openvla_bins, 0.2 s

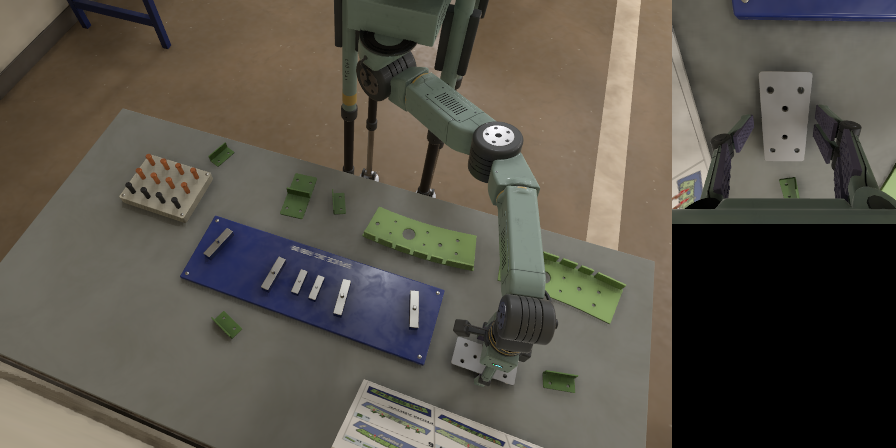R 292 265 917, 3 49 87, 35 -82 45, 76. Base. Camera 1823, -3 -50 -87

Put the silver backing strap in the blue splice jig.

128 128 128 128 127 129 111 128 128 128
